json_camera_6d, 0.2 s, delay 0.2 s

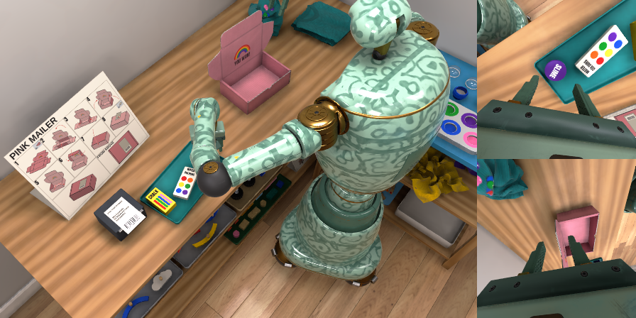R 145 -578 1677, -23 69 69, 69 61 -39, 45. L -101 -34 1496, 0 54 84, -98 15 -9, 68. Base. Camera 1341, 0 -54 -84
{"right": {"position": [0.145, -0.578, 1.677], "rotation": [0.688, -0.383, 0.616, 0.688, 0.614, -0.387], "gripper": 0.045}, "left": {"position": [-0.101, -0.034, 1.496], "rotation": [0.173, 0.827, -0.536, -0.985, 0.146, -0.092], "gripper": 0.068}, "base": [0.000, 0.000, 0.000]}

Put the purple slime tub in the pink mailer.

{"right": {"position": [0.145, -0.578, 1.677], "rotation": [0.688, -0.383, 0.616, 0.688, 0.614, -0.387], "gripper": 0.045}, "left": {"position": [-0.099, -0.001, 1.544], "rotation": [0.172, 0.825, -0.538, -0.985, 0.143, -0.096], "gripper": 0.068}, "base": [0.000, 0.000, 0.000]}
